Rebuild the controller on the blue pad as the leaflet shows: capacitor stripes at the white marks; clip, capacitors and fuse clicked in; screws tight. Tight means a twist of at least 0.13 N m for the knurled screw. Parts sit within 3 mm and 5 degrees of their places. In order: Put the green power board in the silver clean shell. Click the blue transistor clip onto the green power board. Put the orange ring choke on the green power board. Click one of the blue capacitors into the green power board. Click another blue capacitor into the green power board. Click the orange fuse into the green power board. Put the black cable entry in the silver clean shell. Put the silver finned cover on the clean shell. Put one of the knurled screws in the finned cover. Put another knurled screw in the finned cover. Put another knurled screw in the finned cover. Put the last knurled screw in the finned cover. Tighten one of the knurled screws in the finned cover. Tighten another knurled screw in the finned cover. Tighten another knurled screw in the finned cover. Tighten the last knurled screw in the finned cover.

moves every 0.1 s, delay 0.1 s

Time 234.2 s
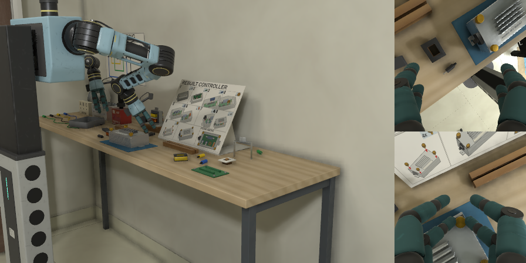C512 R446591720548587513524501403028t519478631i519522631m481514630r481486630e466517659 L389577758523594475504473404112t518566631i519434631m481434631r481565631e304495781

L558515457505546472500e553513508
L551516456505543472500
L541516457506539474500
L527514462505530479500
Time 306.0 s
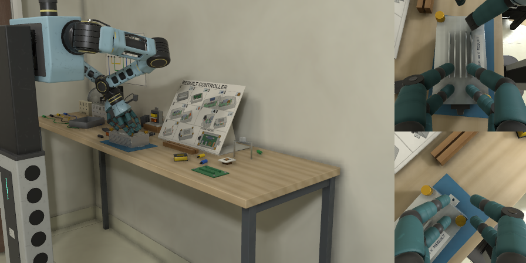C512 R432591706550587496491500400027t518478631i519522631m481523631r481477631e462509670 L414592735540582459427501432017t518516631i519484631m481483631r481516631e332508783

hold
hold
Lm500497501
hold
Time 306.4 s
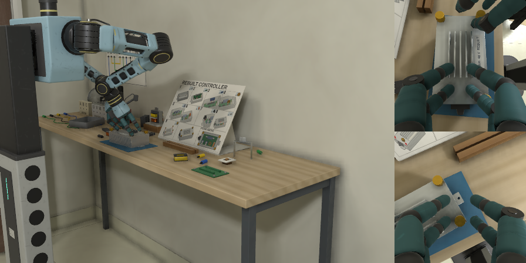C512 R432591707548587513526500403027t518478631i519522631m481523631r481477631e464506669 L414592735539582459427501431017t518516631i519484631m481483631r481516631e332508783

hold
Rm500491501r500510500
Rm500483494r500517494 Lr500512504
Rm500483494r500517494
Rm500483493r500517493
Rm500484493r500517493
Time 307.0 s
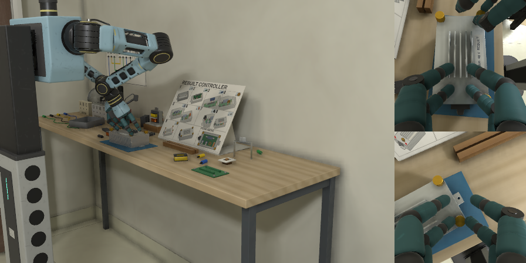C512 R432591707548587513525500403027t518478631i519522631m481514629r481485630e464506669 L414592735539582459427500432017t518516631i519484631m481484631r481516631e332508783

Lr500511504
Rm500484492
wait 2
R500500499500511500500 Lm500498501
R500500498500525500500
R500500497500544500500 Lr500511503
R499500496500559500500
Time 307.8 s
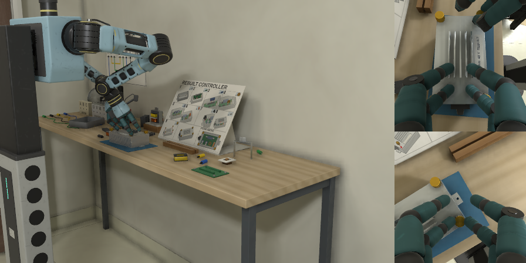C512 R432591706549587508515500401027t518478631i519522631m481514629r481485630e463507669 L414592735539582459427500432017t518516631i519484631m481483631r481516631e332508783

R498500495500569500500
R497500495500573500500e492524499
R496500496500574500500e496520495 Lm500498501
R495500496500574500500e500518490
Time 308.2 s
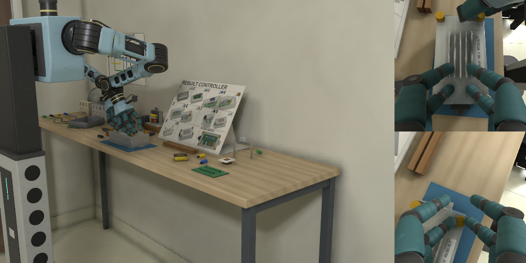C512 R431591704542587473445500417027t518478631i519522631m481514629r481486630e460516670 L414592735540582459427501431017t518516631i519484631m481484631r481517631e332508783

R495500498500574501500e504517484 Lm500498501
R494500499500574501500
R494500500500574501500
R495500501499574500500 Lr500510504
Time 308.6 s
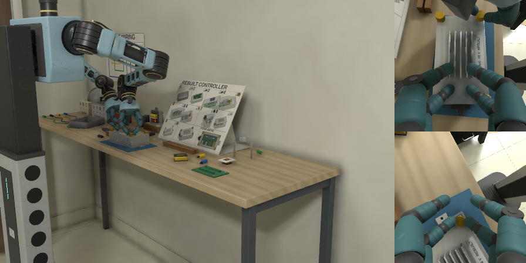C512 R429591703506587451401500487027t518478631i519522631m481514629r481486630e461522665 L414592735540582459427501431017t518516631i519484631m481484631r481517631e331508783

R495500502499575500500e515510458
R496500503499575500500e516508452
R497500504500575501500e515506446
R498500505500574501500e513505441
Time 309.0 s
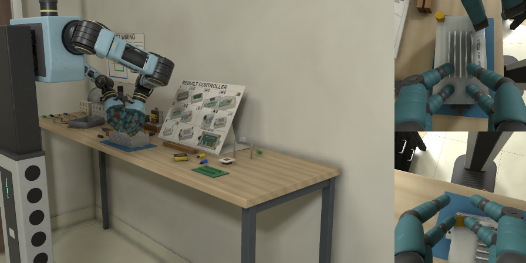C512 R426591703467587463426500567027t518478631i519522631m481514629r481485630e465526652 L414592735539582459427501432017t518516631i519484631m481484631r481516631e331508783

R499500505500574501500e509503438 Lm500499501
R500500505500575501500e506500438
R502500505500575501500
R503500504501575500500
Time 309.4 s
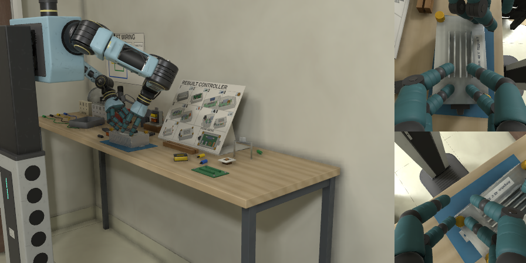C512 R425591706451587496492500600027t518478631i519522631m481514629r481486630e468527633 L414592735539582459427501432017t518516631i519484631m481483631r481516631e331508783

R503500504501574500500 Lm500499500r500510503
R504500503501574500500
R504500502502574501500
R504499501502572501500
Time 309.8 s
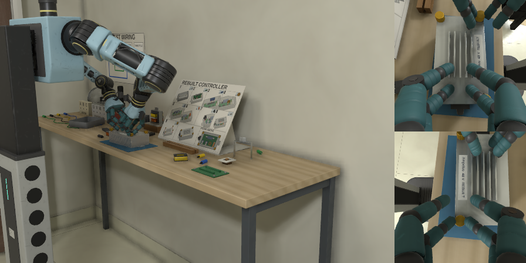C512 R426592709469588537578500563027t518478631i519522631m481514629r481486630e467527617 L414592735540582459427501432017t518516631i519484631m481483631r481516631e332508783

R504499501502563500500
R503499500502550499500 Lm500500501
R502499500502531499500
hold
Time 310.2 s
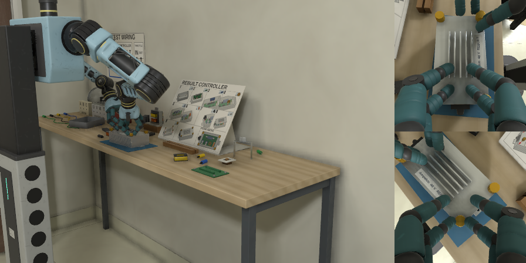C512 R428592709499587549600501501027t518478631i519522631m481514629r481486630e460536614 L414592735539582458427500432017t518516631i519484631m481483631r481516631e332508783

R500499500501506499500
hold
hold
Lr500509504
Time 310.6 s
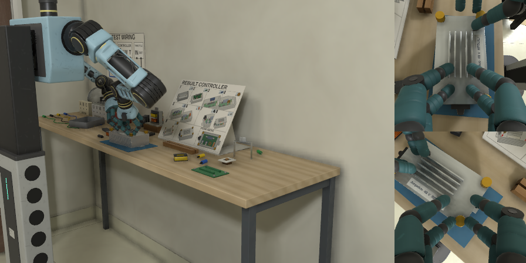C512 R429591709509587549598501481027t518478631i519522631m481514629r481486630e458539614 L414592735540582459427501432017t518516631i519484631m481484631r481517631e332508783

Rm500510499r500490499
Rm500508498r500492498
hold
Rm500507500r500493500 Lr500509503
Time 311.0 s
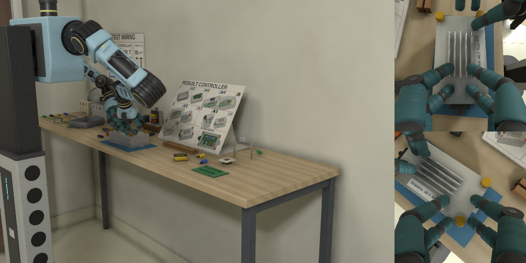C512 R429591709509586549598500481027t518478631i519522631m481520628r481480629e458539614 L414592735539582459427501432017t518516631i519484631m481484631r481516631e332508783

Rm500503503r500497502 Lm500501500
Rm500501503r500499503
Rm500499503r500501502
hold
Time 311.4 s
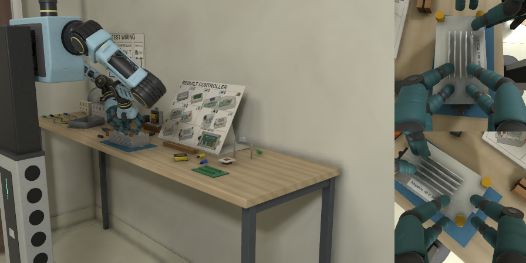C512 R429591709510586549598500481027t518478631i519522631m481524630r481476630e458539614 L414592735539582459427501432017t518516631i519484631m481484631r481516631e332508783

hold
hold
R499500500500488500500 Lm500500499
R498499500500474500500e514480496
R497499499499455500500
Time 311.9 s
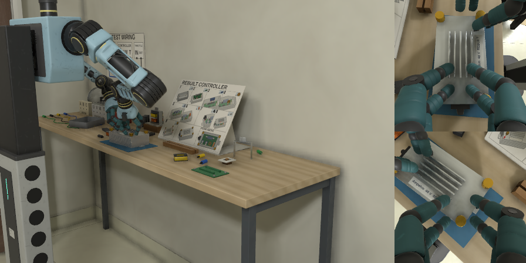C512 R429591709506586550599500487027t518478631i519522631m481523631r481477631e459538614 L414592735539582459427500432017t518516631i519484631m481483631r481516631e332508783

R496499499499441500500 Lm500501500r500509503
R497498498500431501500
R497498498501427501500
R498497498501426502500 Lr500509504
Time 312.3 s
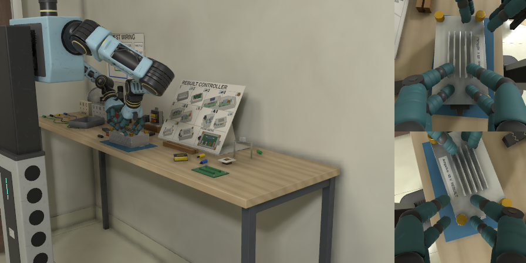C512 R427592708480588544591500542027t518478631i519522631m481523631r481477631e465529615 L414592735539582459427500432017t518516631i519484631m481484631r481516631e332508783

R497497498501425502500
R497497497500425502500
R498498496500424502500 Lm500501501r500509504
R499498495499424502500
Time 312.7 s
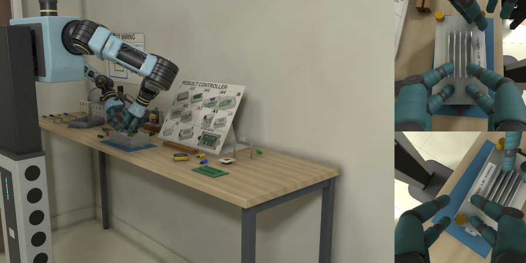C512 R426591707453587514528499596027t518478631i519522631m481523631r481477631e469526627 L414592735539582459427500432017t518516631i519484631m481484631r481516631e332508783

R500499495499424501500e492496564
R502499495499424500500e489492562
R503499496499425500500
R504499496499425499500
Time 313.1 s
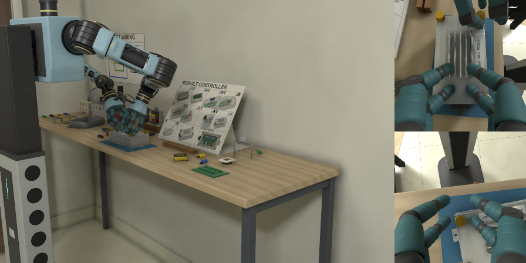C512 R426591704461587469437499577027t518478631i519522631m481523631r481477631e467526647 L414592735539582459427500432017t518516631i519484631m481485631r481516631e332508783

R505499498499425499500 Lm500499501
R506499499500424499500 Lm500499500
R506499500500424499500e487485533
R506499501499424499500e490482528
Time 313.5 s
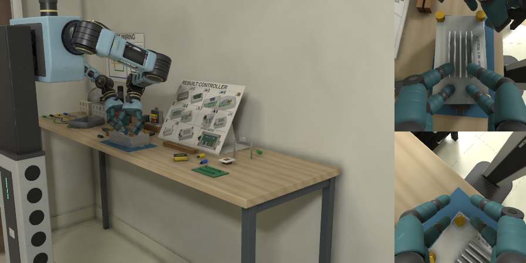C512 R428591702498587451400499503027t518478631i519522631m481523631r481477631e462523662 L414592735539582459427500431017t518516631i519484631m481484631r481516631e332508783

R505499502499425498500
R505499503500425499500
R504500504500425499500
R503501505500425499500
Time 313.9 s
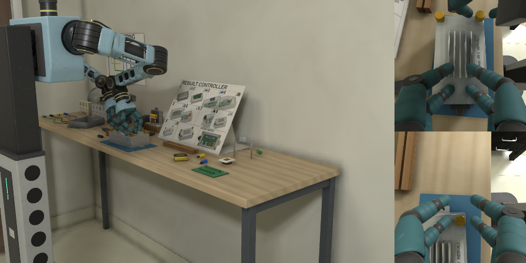C512 R431591704537587468434500425027t518478631i519522631m481523631r481477631e460517669 L414592735539582458427500432017t518516631i519484631m481484631r481516631e332508783

R502502505500428499500
R500502504499438499500
R499501503499452500500
R499501501500470500500
